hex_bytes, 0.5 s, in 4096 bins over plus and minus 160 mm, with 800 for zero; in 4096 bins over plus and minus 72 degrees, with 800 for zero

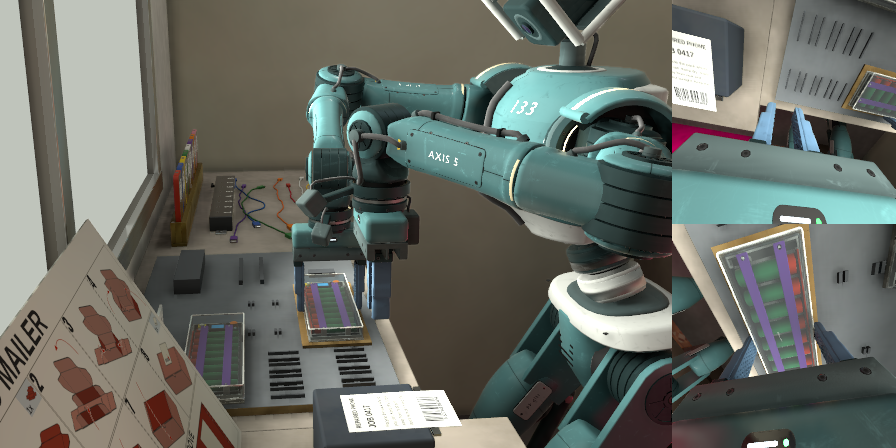R -11 448 1140, -1 100 0, -99 -1 -11, 77. L 50 352 889, 0 100 0, -11 0 99, 24. Base. Camera 485, 0 27 96, 100 0 0

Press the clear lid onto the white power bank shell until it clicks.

8008008008038038011B4800800800800800800C7C800800800
